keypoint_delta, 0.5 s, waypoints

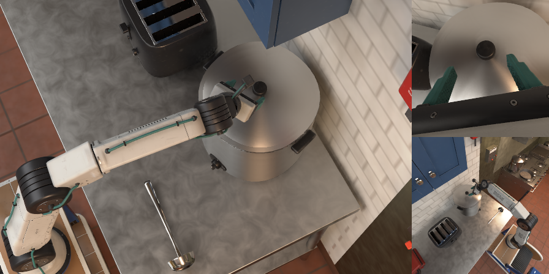R 72 1663 746, 39 72 57, 83 1 -56, 80. Camera 2069, -2 94 35, 100 2 0

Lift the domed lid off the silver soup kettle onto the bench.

R504501505500500501500499501
